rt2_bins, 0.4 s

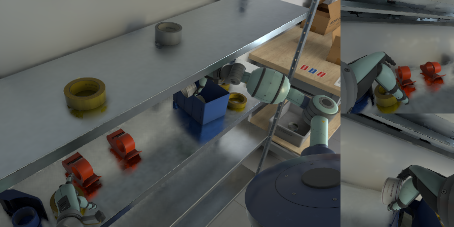R 665 -407 189, 46 25 -85, 89 -17 43, 77, tips 15 1 125, 24 93 126, 6 95 126, -10 42 56. L 576 187 110, 39 -60 -70, -88 -1 -48, 72, tips 15 12 123, 15 -106 123, 6 -43 74, -10 -41 66. Camera 3 425 887, 53 -57 -63, -72 -70 3

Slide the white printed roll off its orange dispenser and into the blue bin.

0 126 57 131 118 126 118 89 128 128 128 128 128 128 128 128 128 128 128 128 128 128 128 128 128 128 64 128 128 128 128 128 128 128 128 128 128 128 128
